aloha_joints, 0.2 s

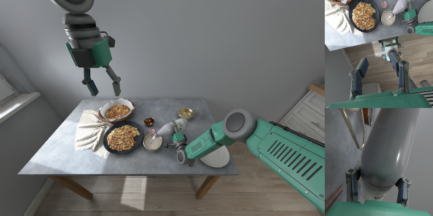R joints 75 -2 26 71 -19 79 -111, 635 -66 86, 97 26 -1, 3 -4 100, 70. L joints 151 24 45 109 -40 -70 53, 427 170 488, 0 0 -100, 0 -100 0, 56. Torso joints 412. Base. Head 0 40. Camera 130 1 675, 76 0 -65, 0 -100 0
[2.629, 0.412, 0.791, 1.895, -0.693, -1.213, 0.924, 0.49, 1.310, -0.029, 0.460, 1.242, -0.328, 1.370, -1.942, 0.60, 0.412, 0.000, 0.000, 0.000, 0.000, 0.699]

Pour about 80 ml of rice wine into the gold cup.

[2.630, 0.412, 0.791, 1.896, -0.694, -1.213, 0.924, 0.49, 1.311, -0.030, 0.461, 1.243, -0.327, 1.371, -1.944, 0.56, 0.412, 0.000, 0.000, 0.000, 0.003, 0.699]
